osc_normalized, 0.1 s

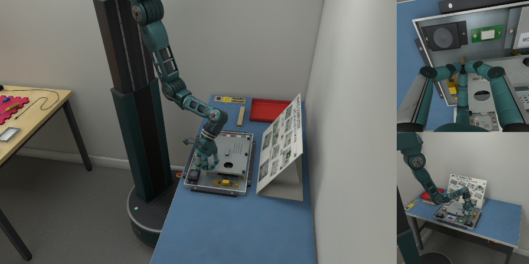R 447 -77 70, 0 0 -100, 12 99 0, 8, tips 0 -12 152, 11 6 152, -10 6 152. Base. Camera 1135 -799 1043, -56 55 -62, 73 68 -5

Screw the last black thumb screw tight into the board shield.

[0.000, 0.000, 0.000, -0.001, 0.000, -0.169, 0.90, 0.000, -0.019, 0.006, 0.022, 0.013, 0.010, -0.022, 0.013, 0.010, 0.000, 0.000, 0.000]
